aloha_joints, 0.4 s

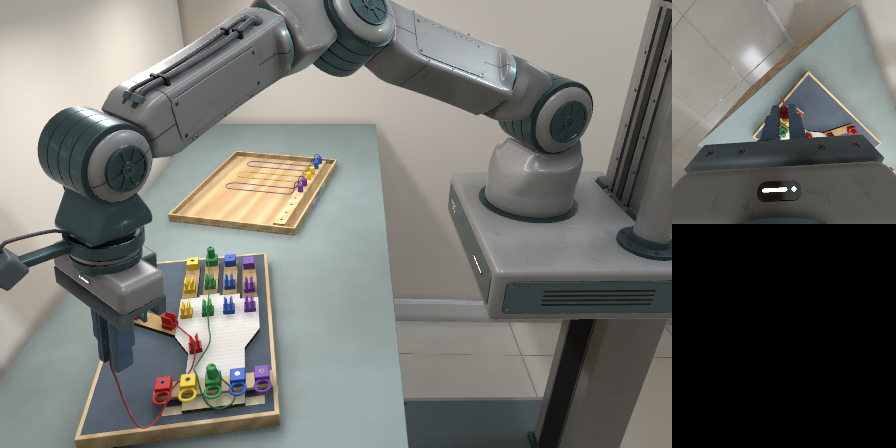R joints -19 62 45 55 -47 71 4, 625 416 178, 14 1 -99, 80 -58 11, 11. Torso joints 572. Base. Camera 389 839 569, 1 -87 -49, -100 0 -1
[-0.338, 1.083, 0.781, 0.960, -0.812, 1.242, 0.061, 0.10, 0.572, 0.000, 0.000, 0.000]

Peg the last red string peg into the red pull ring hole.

[-0.329, 1.118, 0.790, 0.929, -0.783, 1.261, 0.030, 0.00, 0.572, 0.000, 0.000, 0.000]
